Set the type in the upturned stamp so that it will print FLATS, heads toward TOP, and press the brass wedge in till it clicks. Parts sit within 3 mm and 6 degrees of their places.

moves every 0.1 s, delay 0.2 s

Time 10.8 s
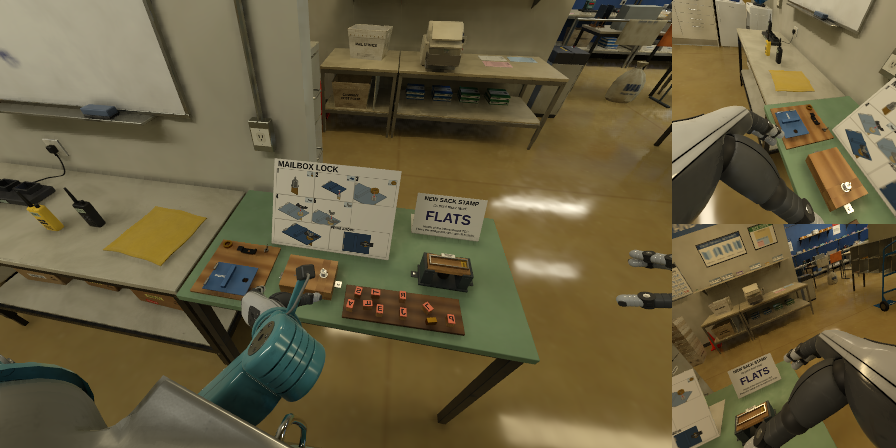C543 R613586310439552561572504569096t515488623i521606624m504606625e595604213 L477613320532567567595477477096t515512623i521394624m504394625e433614252 E522544

hold
Lm500502500
Li498500500m500519499
Li496500500m500544485
Li495500500m501555462
Lm502541456
Li498500500m502518469
Lm501504487
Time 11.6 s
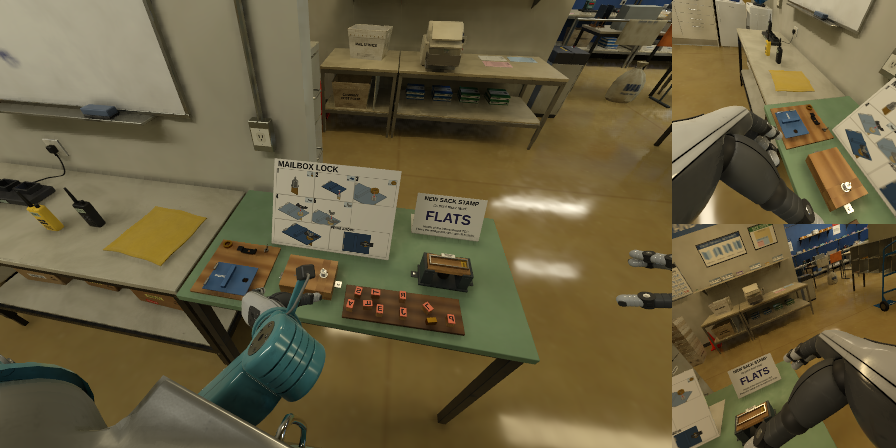C543 R613586310439552561572504569096t515488623i521606624m504606625e595604213 L477613320532567567595477477073t515512623i516395624m505452591e433614252 E522544

Lm500501494
Lm500500495
B502502495
B508505483
B516510466
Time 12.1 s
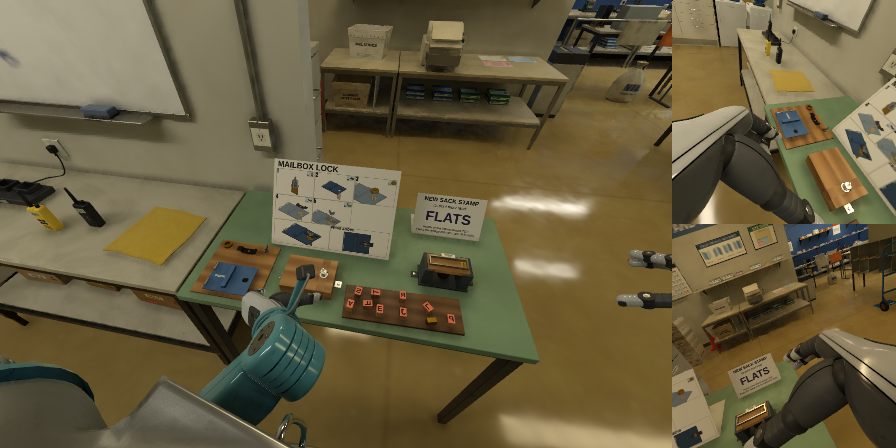C543 R613586310439552561572504569096t515488623i521606624m504606625e595604213 L477613320532567567595477477072t515512623i516395624m506457575e433614252 E522544

B523515451
B529518440
B532519434
B533519433
B531519436
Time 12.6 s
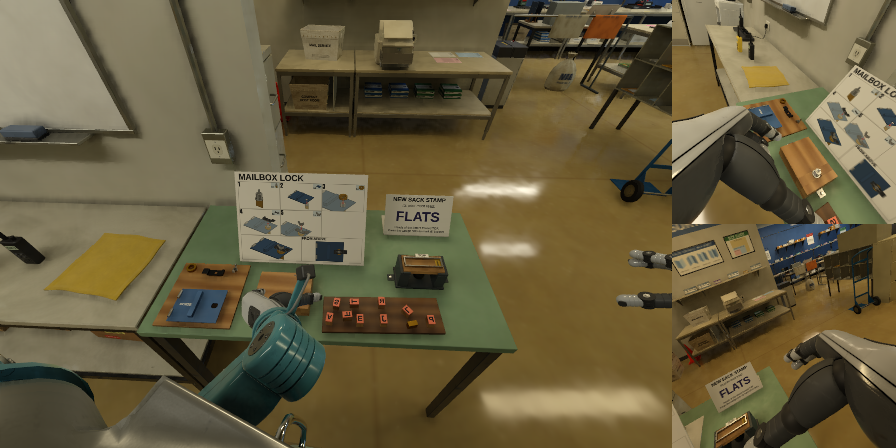C543 R613586310440552561572504569096t515488623i521606624m504606625e596604213 L477613320532567567595477477072t515512623i516395624m506456574e433614252 E523544

B527517444
B521513455
B513508470
B506504486
B503504491
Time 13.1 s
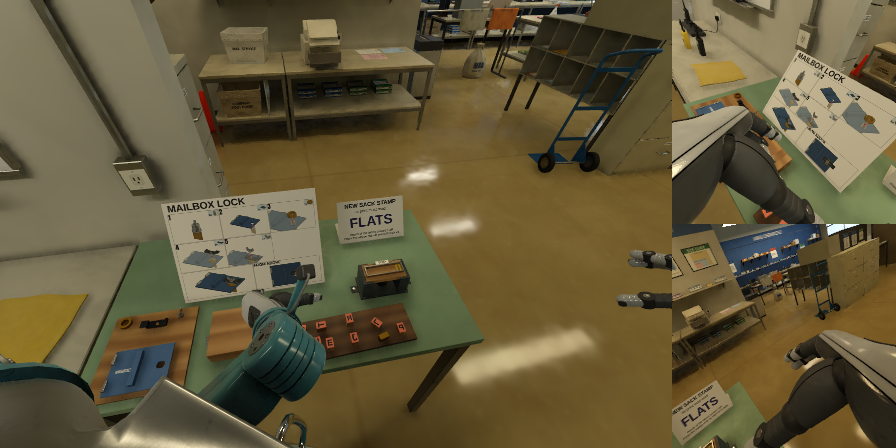C544 R613586310439552560572504569096t515488623i521606624m504606625e595604213 L477613320532567567595477477072t515512623i516395624m506456574e433614252 E522544

B506510480
B512518462
B518525447
B521529438
B523532433
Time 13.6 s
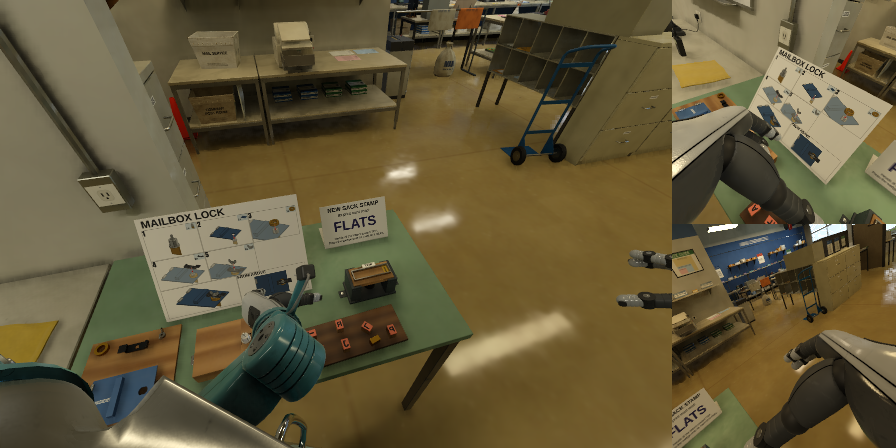C543 R613586310439552561572504569096t515488623i521606624m504606625e595604214 L477613320532567567595477477072t515512623i516395624m506456574e433614253 E522544

B523532433
B521529437
B518524446
B513518460
B508511476
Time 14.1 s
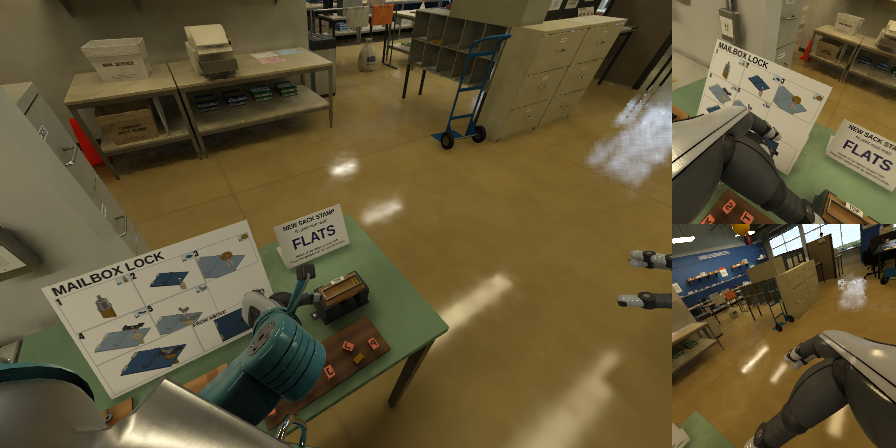C543 R613586310440552561572504569096t515488623i521606624m504606625e597604214 L477613320532567567595477477072t515512623i516395624m506456574e434614249 E522544

hold
hold
B500500500
E495511
E484531
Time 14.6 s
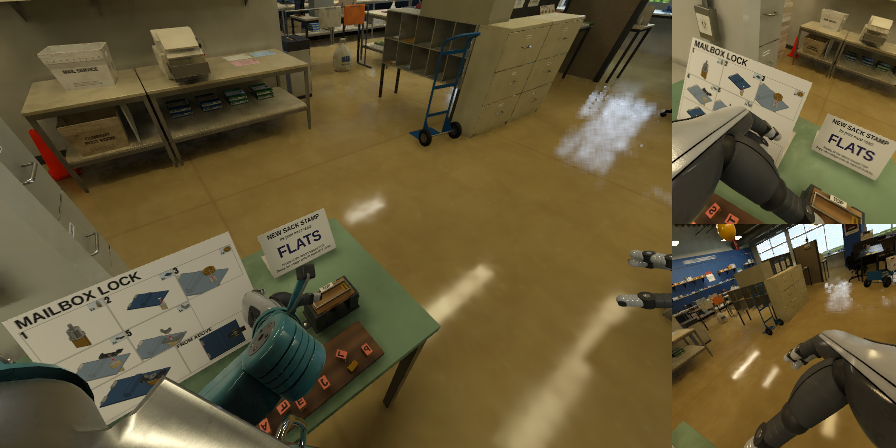C543 R613586310439552561572504569096t515488623i521606624m504606625e595604214 L477613320532567567595477477072t515512623i516395624m506456574e433614253 E522544

E474551
E473554
E481538
hold
hold
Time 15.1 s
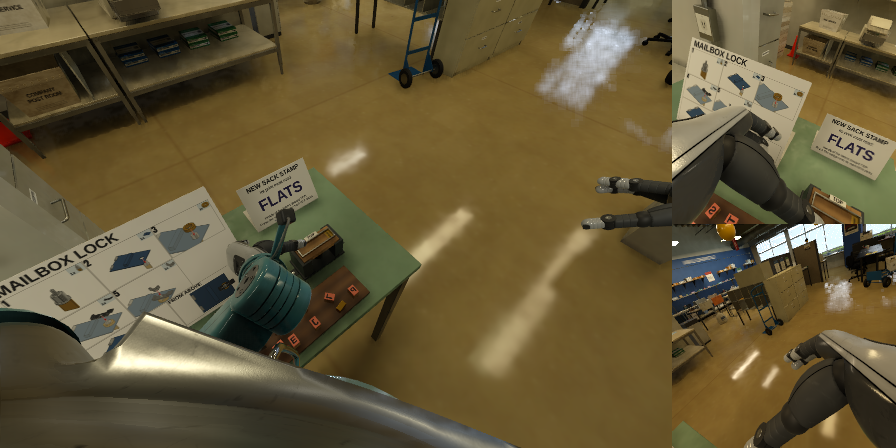C555 R604582325433552554565504576096t515488623i521606624m504606625e596600227 L467609320525567570597477487072t515512623i516395624m506456574e431610248 E516556

hold
hold
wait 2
L511496509505506502500t500497501i500503501
L522492518510513503500t500491501i500508501e499500506
L532488523514519505500t500489501i500511501e498500506
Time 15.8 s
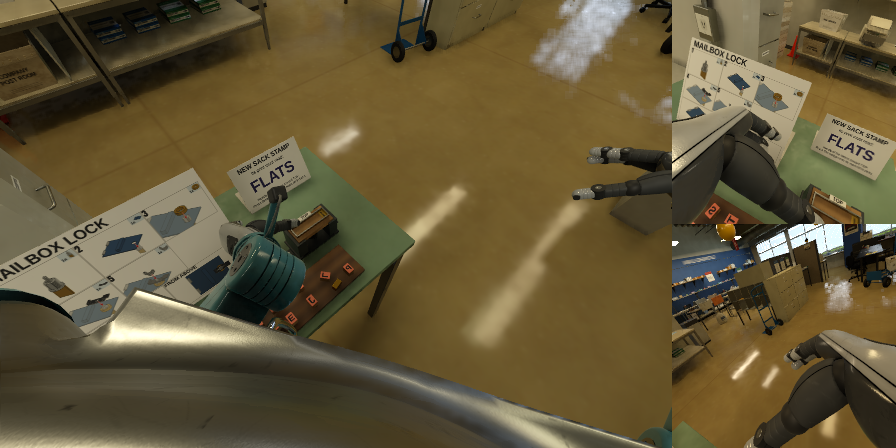C557 R602581327433552553564504577096t515488623i521606624m504606625e597600228 L467608320524567570597478488072t515512623i516395624m506456574e430610248 E516557

L538486523516522505500t500488500i500512500e495499513
L542483521516521505500t500489500i500513500
L544483518514519505500t500488500i500513500
L546483514515521506500t500486500i500513500
L547483510516523507500t500487500i500513500
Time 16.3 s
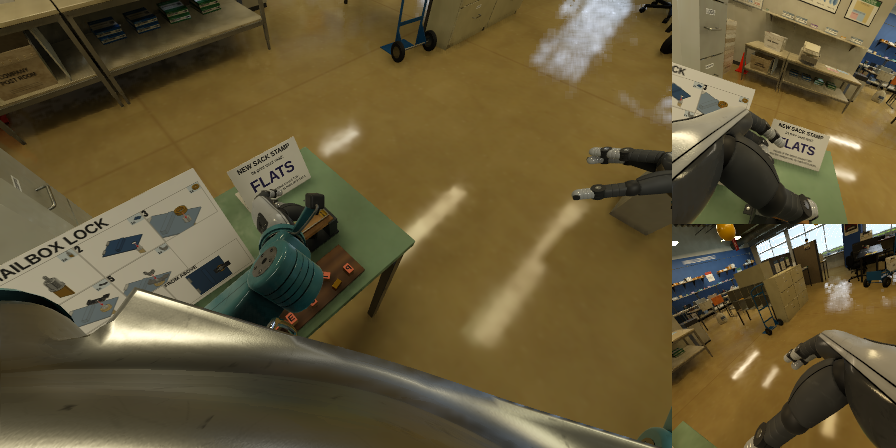C557 R602581327433552553564504577096t515488623i521606624m504606625e597600228 L484602331542553574589492455049t515497624i516411625m506456574e430609254 E516557

L547484505517525508500t500489500i500511500
L548486501517526508500t500491500i500504500
L549488495517526508500t500498500i500503500
L549490491517525508500t500498500i499501500
L548494485517525509500t500498499i500505499
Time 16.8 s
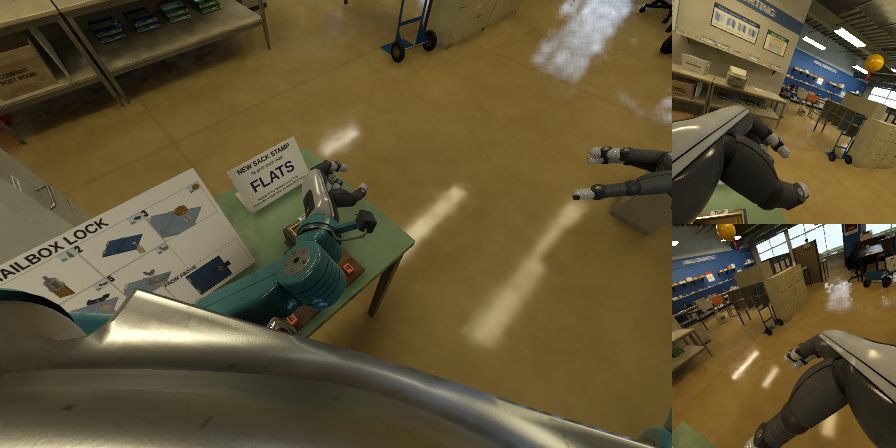C557 R602581327433552553564504577096t515488623i521606624m504606625e597600228 L512592335567539563559524423021t515478624i516428625m506457574e430607270 E516557

L547497481517526510500t501487497i501514497m500500498
L544502476516526510500t500497500i500502500m500500501
L540506473516527510500t501491498i501507498m500500498
L536511470517530512500t499506502i499492502m500500501
L531515468518532514500t499505501
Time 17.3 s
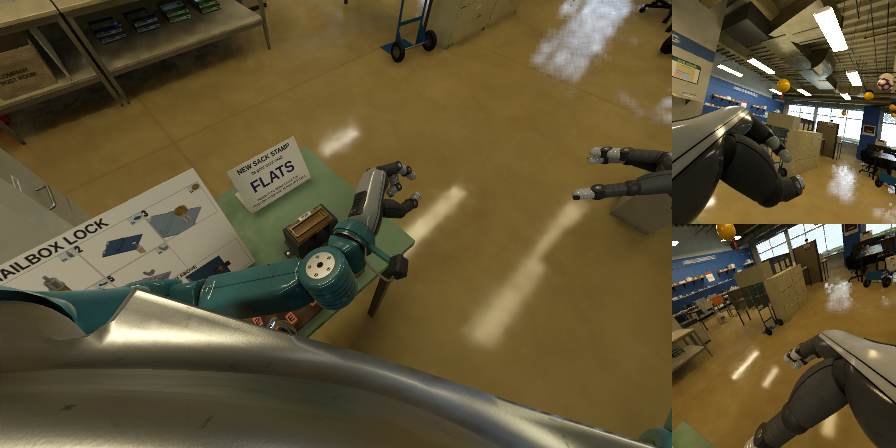C557 R602581327433552553564504577096t515488623i521606624m504606625e597600228 L537591324584536540515555418010t516472623i516436624m506457574e430603281 E516557

L525521466517531513500
L519526465515528512500
L512531464513526512500t500501500
L505534465512526513500
L498538468512526513500e497485519
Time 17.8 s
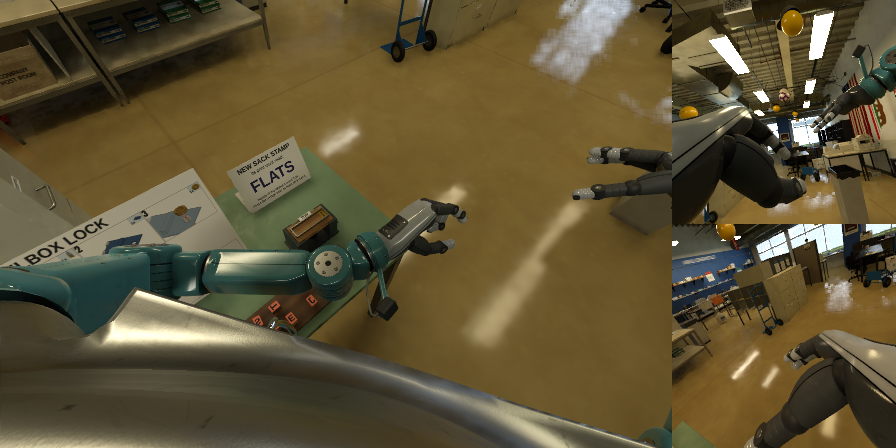C557 R602581327433552553564504577096t515488623i521606624m504606625e597600228 L551601306587549507463574444018t515476624i515430626m506457574e428596293 E516557

L491539471511526513500e497487516
L485540475510526514500e495490511
L480540478509525514500e496492508
L475539481508525515500e496492508
L471537485507525515500e498490510
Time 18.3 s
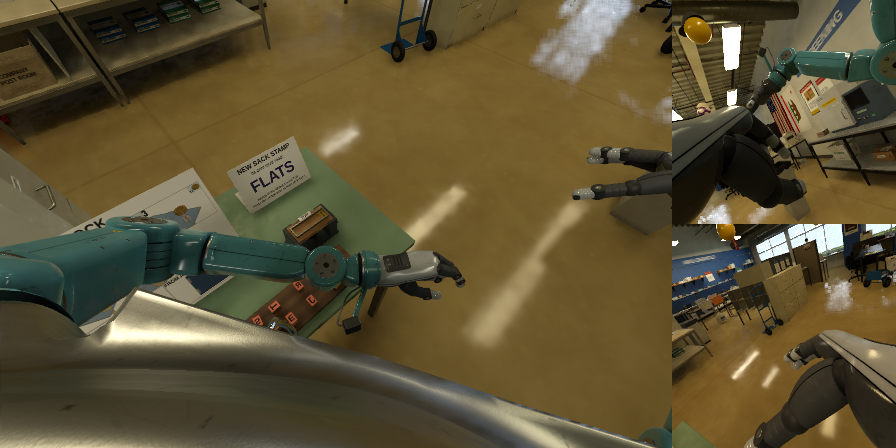C557 R602581327433552553564504577096t515488623i521606624m504606625e596599228 L548620290572567485431570481018t515476624i515430626m506457574e427591298 E516557

L467537489507524516500e500488513
L466533492506523515500e502488513
L463532495504520514500e500490509
L460530497502517512500e496493505
L457527499502516511500
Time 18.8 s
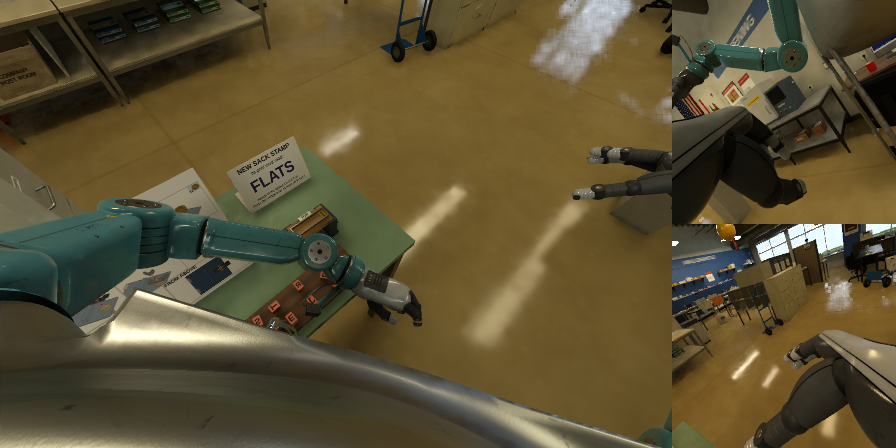C557 R602581327433552553564504577096t515488623i521606624m504606625e597599228 L529642282538587469416546527018t515476624i515430626m506457574e425586304 E516557

L456525502502515512500
L456522504501514512500
L455520505500514512500
L454517507500517514500e503490510
L454515509499518517500e510489513
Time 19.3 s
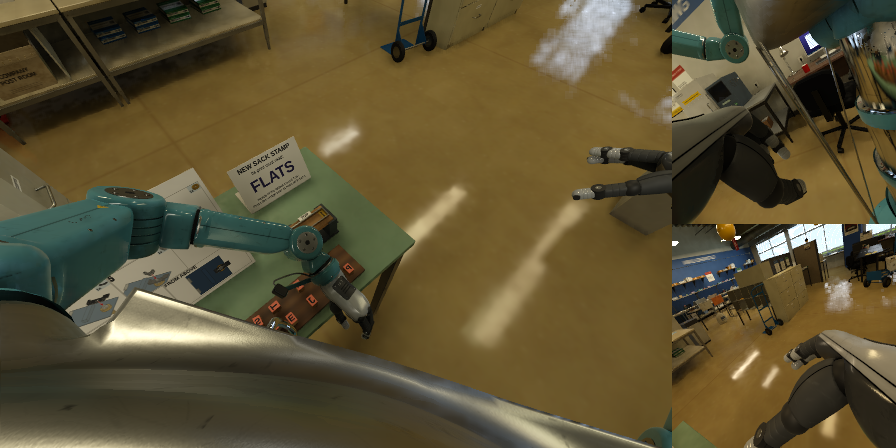C557 R602581327433552553564504577096t515488623i521606624m504606625e596599228 L505656282510593465419528552018t515476624i515430626m506457574e422583305 E516557

L455512511499516516500e508491510
L454510511498514514500e503493506
L452507513498513513500
L452504514497511514500
L454502514497510514500
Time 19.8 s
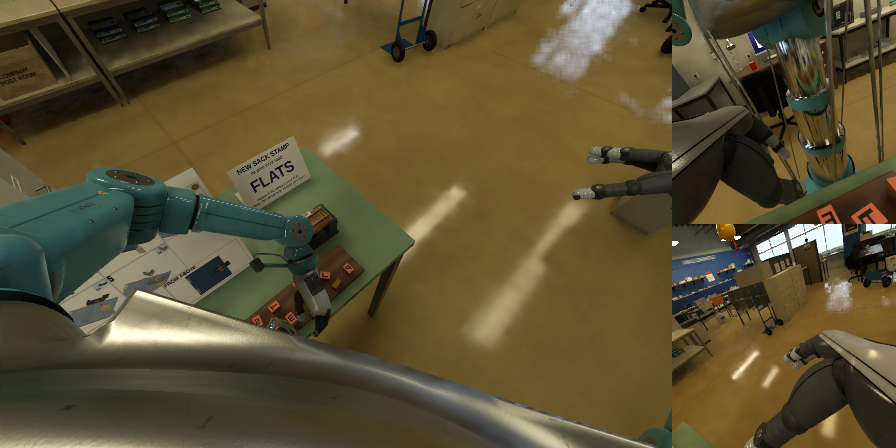C557 R602581327433552553564504577096t515488623i521606624m504606625e596599228 L479663287475590465432510573018t515476624i515430626m506457574e424578310 E516557

L458500513497510513500
L465498512497508511500
L472498510497506508500e503495504
L484499506
L495500502500501502500
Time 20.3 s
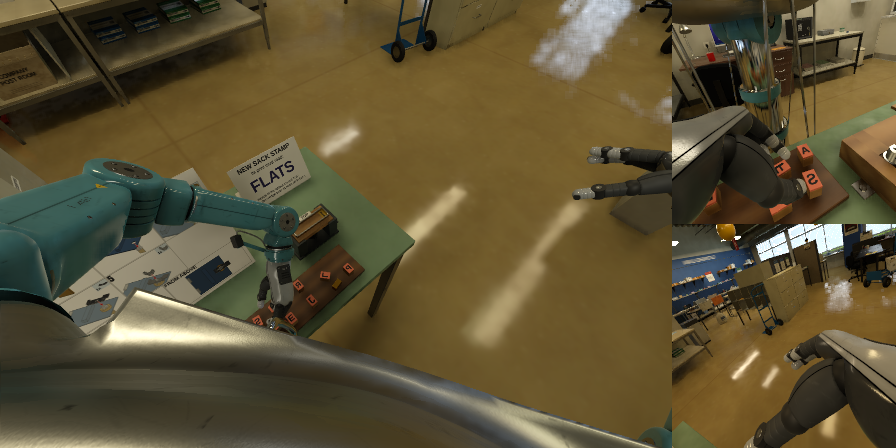C557 R602581327433552553564504577096t515488623i521606624m504606625e597599228 L456662294451580466444501583018t515476624i515430626m506457574e424576311 E516557

L500500500
hold
hold
hold
L501508490
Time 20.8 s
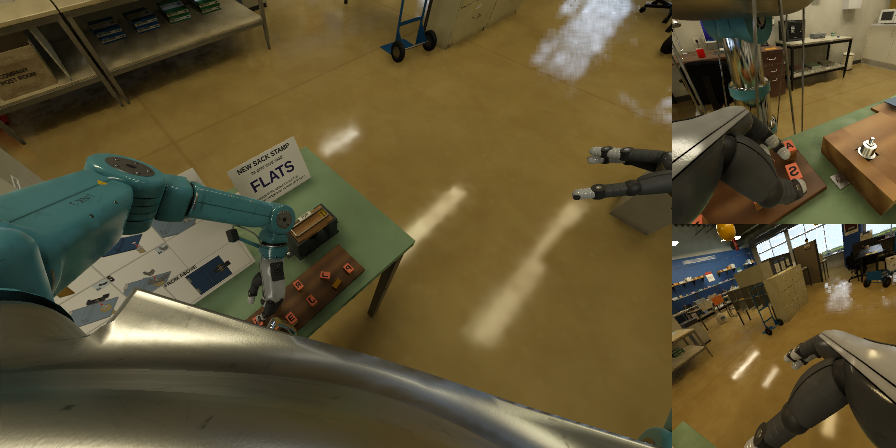C557 R602581327433552553564504577096t515488623i521606624m504606625e597599228 L453662295448579466446500584018t515476624i515430626m506457574e424576312 E516557

L502515482
L502516485
L501514495
L500512500
L500510500500501499500
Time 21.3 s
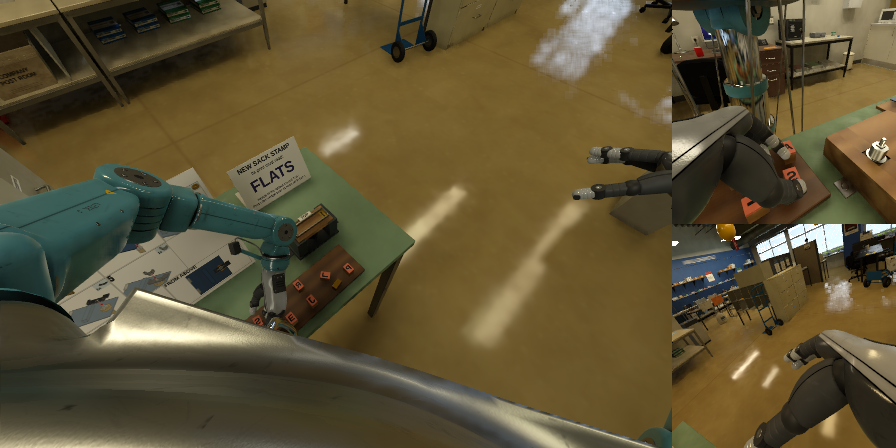C557 R602581327433552553564504577096t515488623i521606624m504606625e597600228 L454667290448579466446500584018t515476624i515430626m506457574e425579310 E516557

L500507500
L500505500
hold
L500501500
hold
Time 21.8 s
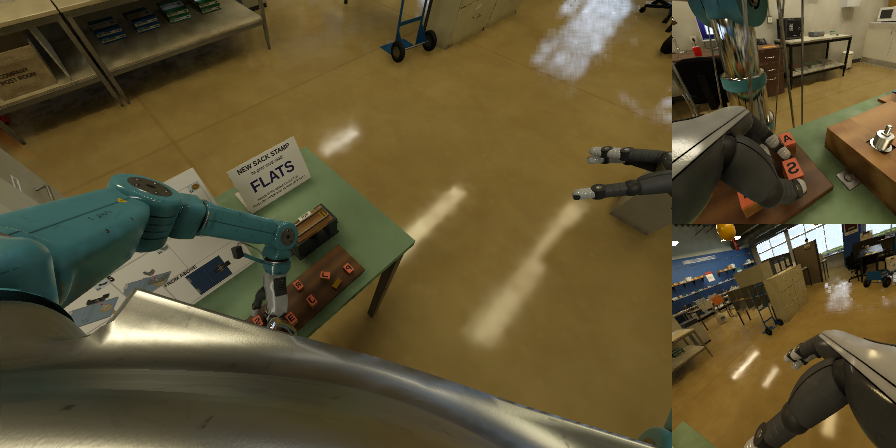C557 R602581327433552553564504577096t515488623i521606624m504606625e597599228 L453672290448579467446501584018t515476624i515430626m506457574e428582308 E516557

hold
Lt500497500i500504500
Lt500495500i500506500
Li500507500
Lt500496500i500507499
Lt500498500i500504499
Lt501493498i501508497m500500499
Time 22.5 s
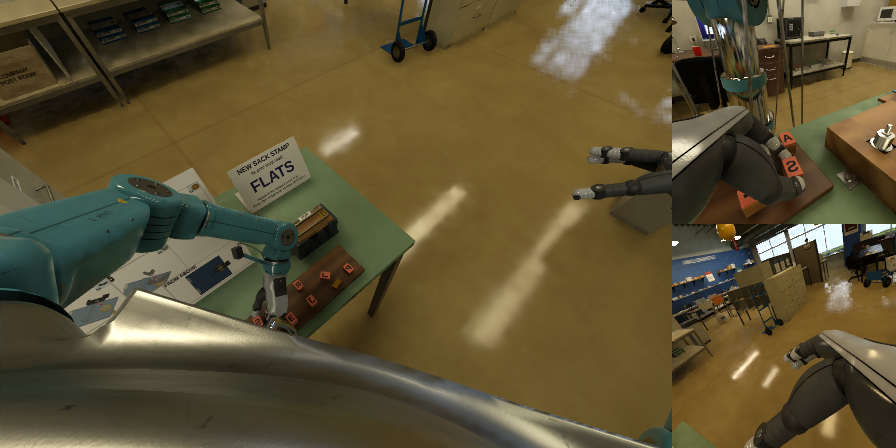C557 R602581327433552553564504577096t515488623i521606624m504606625e597599228 L454672290448579467446500584012t515473624i515434626m506457574e428582308 E516557

Lt501488496i502512496m500500497
Lt501486496i502512496
L500498501500499500500i502512497m500500497
L501487505500493500500m500500497
L503475509500486500500m500500497
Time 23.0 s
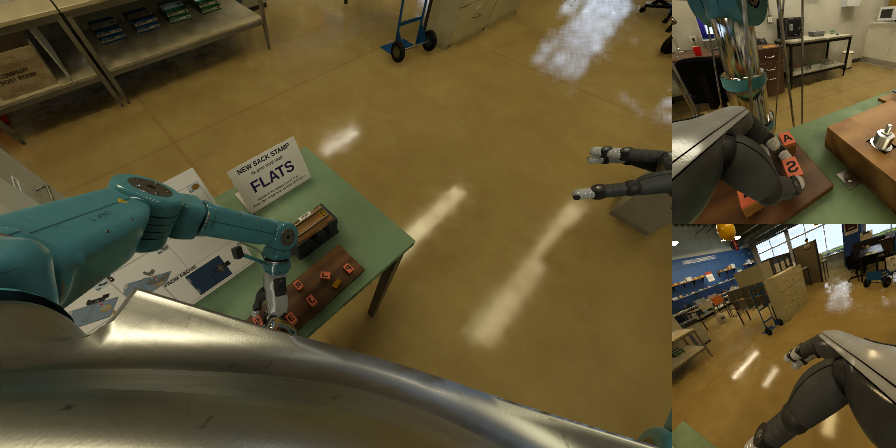C557 R602581327433552553564504577096t515488623i521606624m504606625e597599228 L453672290449579466446500584011t515472624i516436625m506456571e428582308 E516557

L503472515500478500500m500500497
L504476520500471500500e471483500
L504481523500467500500m500500497e472485497
L504485523500466500500e472489493
L504488522500467500500m500500497e472492490
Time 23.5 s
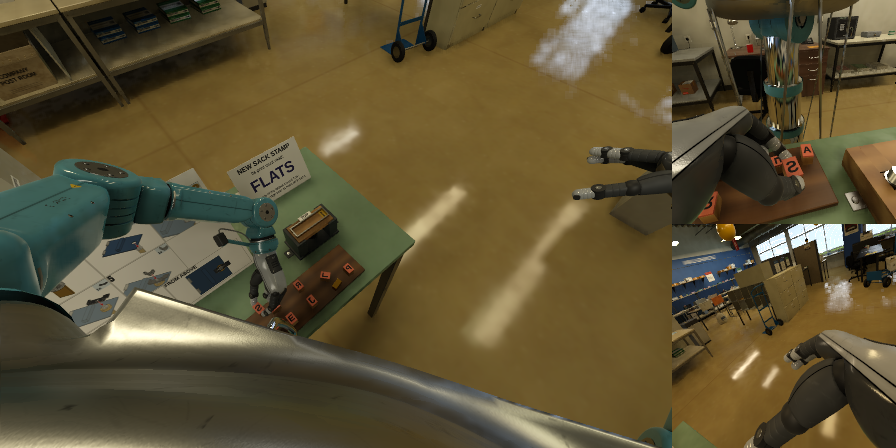C557 R602581327433552553564504577096t515488623i521606624m504606625e597600228 L456660297464579451419500559011t515472624i516436625m506456567e416575309 E516557

L504490521500467499500e473492488
L503491520500467499500e474492487
L503492521500466500500m500499499e474492485
L503493520500466500500e475493484
L504493519500467499500e476492483
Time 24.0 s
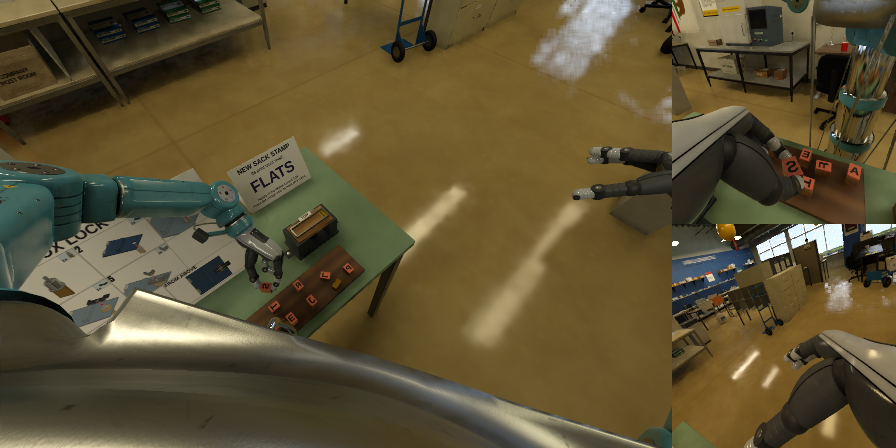C557 R602581327433552553564504577096t515488623i521606624m504606625e597600228 L459654308499579439400500502011t515472624i516436625m507456564e402570304 E516557

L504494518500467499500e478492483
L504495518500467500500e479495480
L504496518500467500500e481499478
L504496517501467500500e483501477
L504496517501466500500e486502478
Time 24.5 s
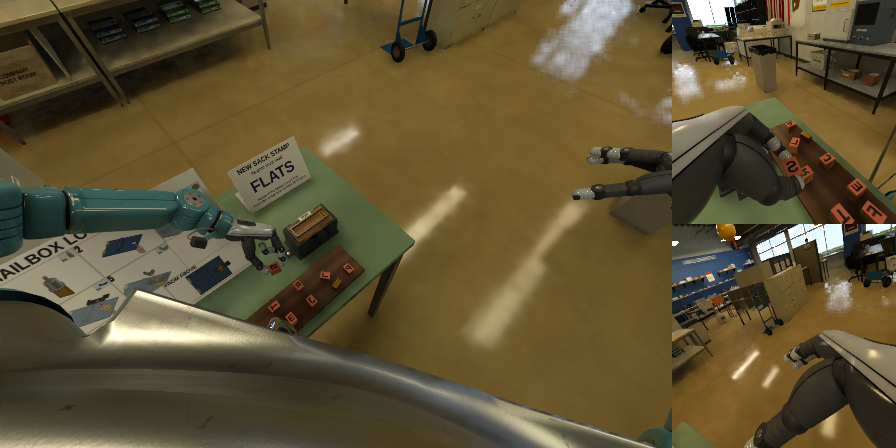C557 R602581327433552553564504577096t515488623i521606624m504606625e596599228 L463651319534579449417500444011t515472624i516436625m507455563e390566295 E516557

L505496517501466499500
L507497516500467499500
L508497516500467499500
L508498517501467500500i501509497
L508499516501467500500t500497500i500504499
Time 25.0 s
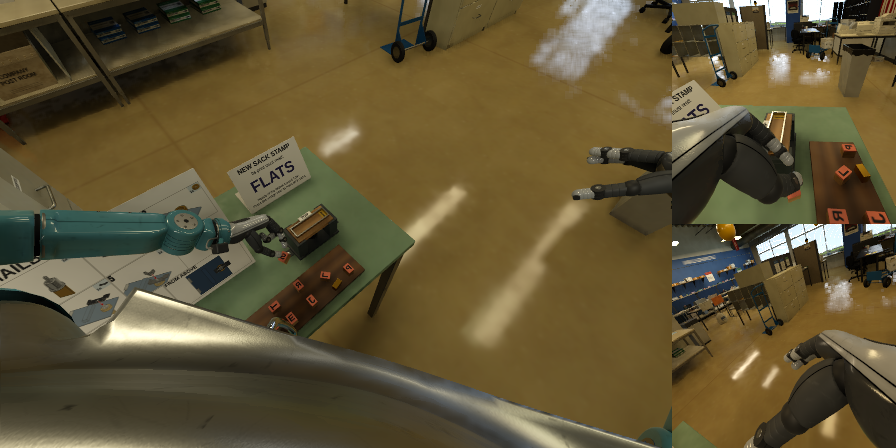C557 R602581327433552553564504577096t515488623i521606624m504606625e596600228 L467649330559579482471500404000t516462621i517447623m507455563e384566287 E516557

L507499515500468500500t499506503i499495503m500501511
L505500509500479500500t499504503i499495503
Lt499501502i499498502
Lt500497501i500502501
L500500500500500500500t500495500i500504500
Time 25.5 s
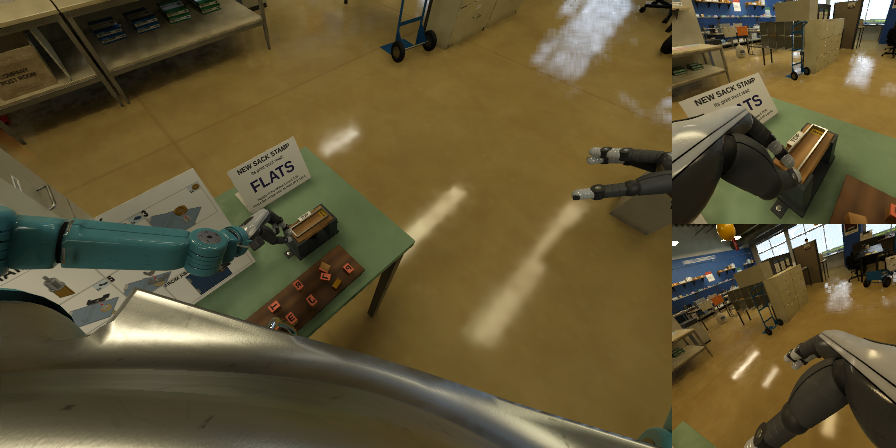C557 R602581327433552553564504577096t515488623i521606624m504606625e596600228 L470648337561578508513500401000t515464624i516443625m507457573e388570289 E516557

Lt500499500i500502500
L503502498506508501500t500508500i499491500
L506505496513518502500t500514500i499485500
L507507494518524503500t500516500i499483500
L507507493519526504500
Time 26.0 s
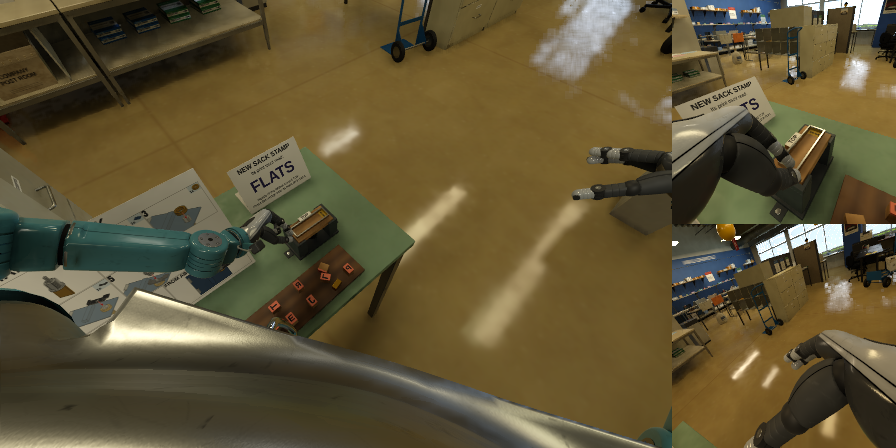C557 R602581327433552553564504577096t515488623i521606624m504606625e596600228 L471649337561579508505506400001t515465624i516442626m507456574e388570289 E516557

L508508492519526506500
L508508493519525507500
L508507493519524508500
L508507492520524508500
L509507493520524509500
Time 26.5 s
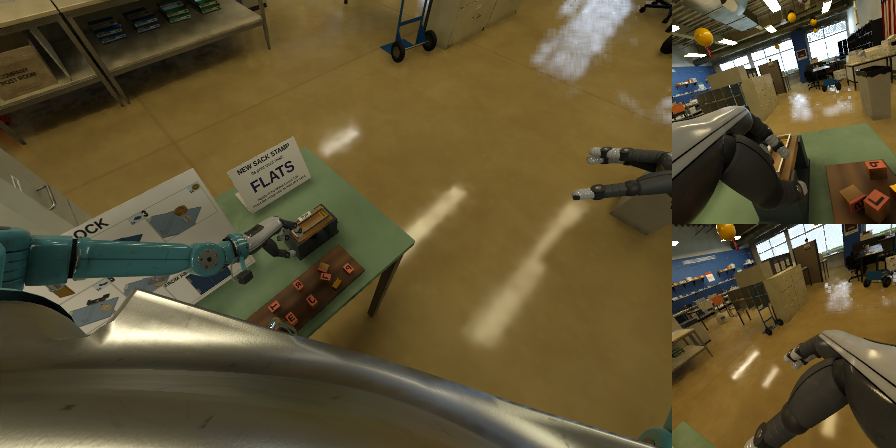C557 R602581327433552553564504577096t515488623i521606624m504606625e596600228 L475653333556582509455539419021t515479624i515428626m507456574e389576285 E516557

L510507493520523510500e509496517
L509507492520523511500e509496515
L508507492520522512500e507497511
L509507491520521513500
L509507491520520514500
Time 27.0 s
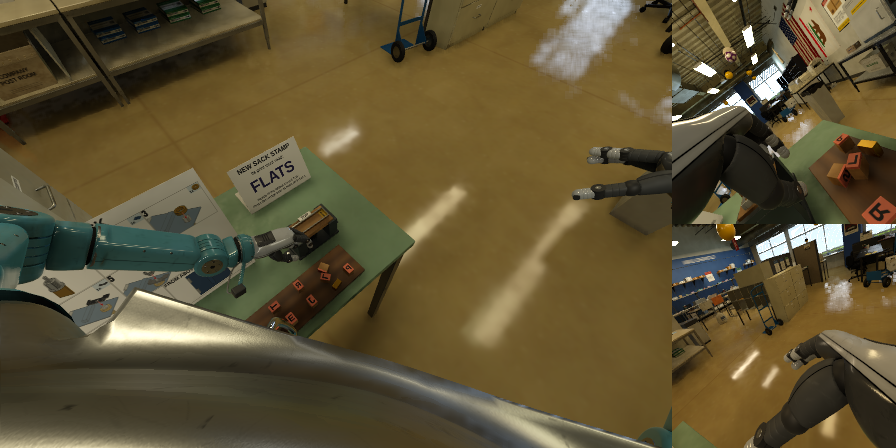C557 R602581327433552553564504577096t515488623i521606624m504606625e596600228 L478657329546587517424549458022t515479624i515428626m507456574e393575291 E516557

L509507492520520515500
L509508492520519515500
L509508491520518516500
L509508490520517516500
L509508491520516517500
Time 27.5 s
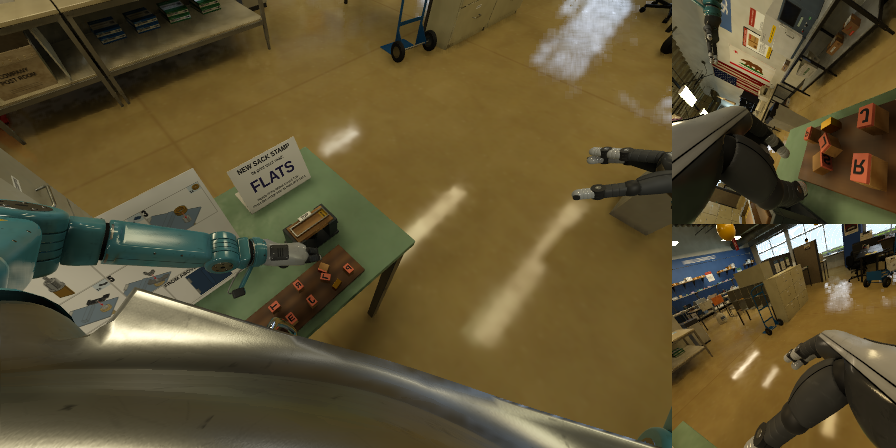C557 R602581327433552553564504577096t515488623i521606624m504606625e596600228 L483661326533587536406533506022t515479624i515428626m507456574e396576294 E516557

L509508491520515517500
L506506494514510513500
L503502497506504506500
L500500500501501501500
hold
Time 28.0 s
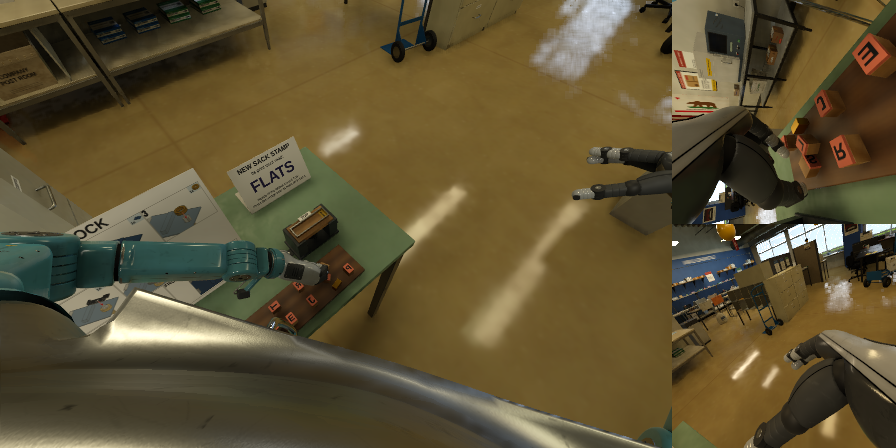C557 R602581327433552553564504577096t515488623i521606624m504606625e596600228 L486665323521580556406500535022t515479624i515428626m507456574e398584287 E516557

hold
L509504505
L516508510
L515510509
L508510505
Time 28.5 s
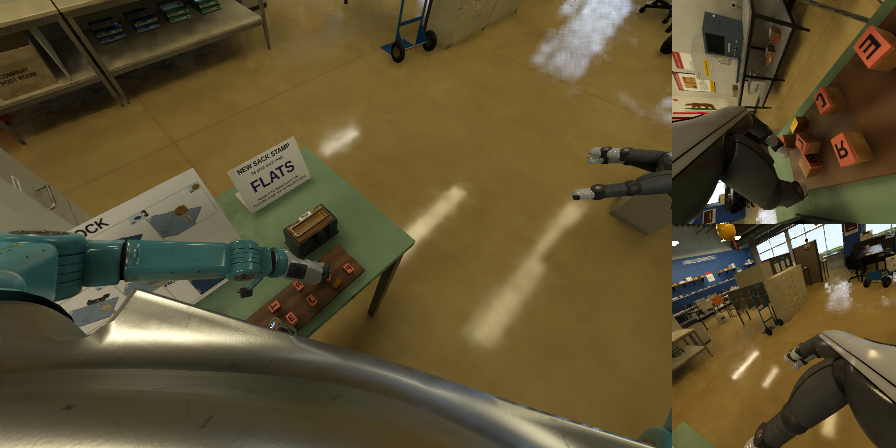C557 R602581327433552553564504577096t515488623i521606624m504606625e597600228 L490666325521580556406500535022t515479624i515428626m507456574e402586289 E516557

L503511501
L501511500
L500511500
L500509500
L500506500
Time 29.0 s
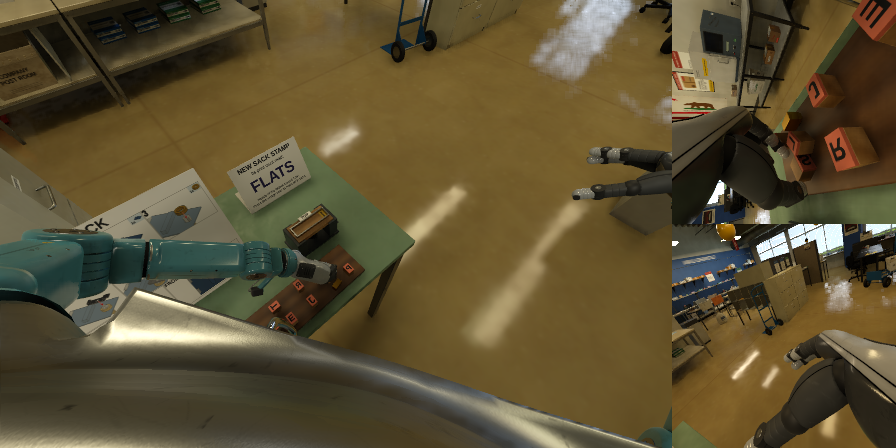C557 R602581327433552553564504577096t515488623i521606624m504606625e597600228 L492672326521580556406500535022t515479624i515428626m507456574e406588291 E516557

L500503500
hold
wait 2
Lt500495500i500506500
hold
Lt500495500i500506500
